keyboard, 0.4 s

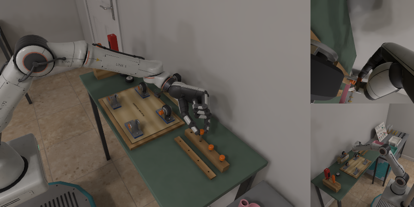R 150 580 569, 17 48 -86, 98 0 19, 0, tips 21 52 176, 22 84 178, 9 63 93, -14 58 82, -30 58 74. Base. Camera 665, -2 62 78, 100 3 0

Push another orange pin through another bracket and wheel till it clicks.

> r7 middle 0 1 -1 ring 0 3 -2
